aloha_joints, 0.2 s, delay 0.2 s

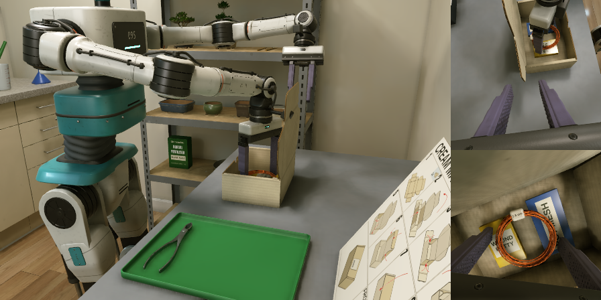R joints 79 7 -95 66 83 -80 97, 517 -15 33, 0 0 -100, -60 -80 0, 113. L joints 91 28 -80 45 111 -91 -79, 617 181 227, -3 -48 -88, -99 12 -3, 45. Torso joints 404. Base. Camera 626 -1027 454, -19 93 -32, 98 20 -1
[1.588, 0.488, -1.402, 0.781, 1.939, -1.583, -1.371, 0.36, 1.380, 0.126, -1.664, 1.159, 1.441, -1.394, 1.696, 0.88, 0.404, 0.000, 0.000, 0.000]

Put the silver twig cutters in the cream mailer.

[1.589, 0.491, -1.401, 0.787, 1.939, -1.582, -1.369, 0.36, 1.431, 0.146, -1.627, 1.208, 1.467, -1.454, 1.711, 0.88, 0.404, 0.000, 0.000, 0.000]
